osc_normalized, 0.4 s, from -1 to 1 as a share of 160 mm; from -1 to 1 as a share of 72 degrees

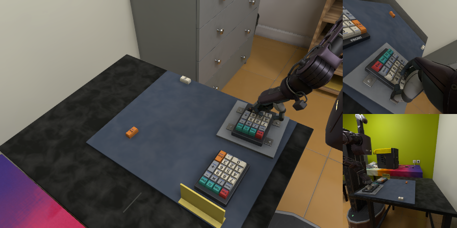R 246 -232 64, -15 0 -99, 99 2 -15, 16, tips 14 20 90, 14 59 91, 5 37 62, -8 34 55, -18 33 50. Base. Camera 152 353 665, 43 -54 -72, -82 -56 -6

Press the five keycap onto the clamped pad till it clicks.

[-0.004, 0.000, -0.125, 0.000, 0.000, 0.000, 0.60, 0.000, 0.000, 0.000, 0.000, 0.000, 0.000, 0.000, 0.000, 0.000, 0.000, 0.000, 0.000, 0.000, 0.000, 0.000, 0.000, 0.000, 0.000]
